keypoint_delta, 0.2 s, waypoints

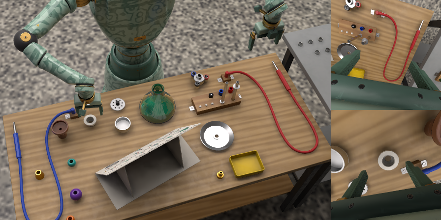R -285 1639 1048, 0 100 0, -99 0 -12, 86. L 456 1367 1234, 0 100 0, 95 0 31, 110. Base. Camera 1719, 3 84 55, 100 -3 0

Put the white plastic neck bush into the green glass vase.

R492530499499501496498500499 L501500500 B500500500
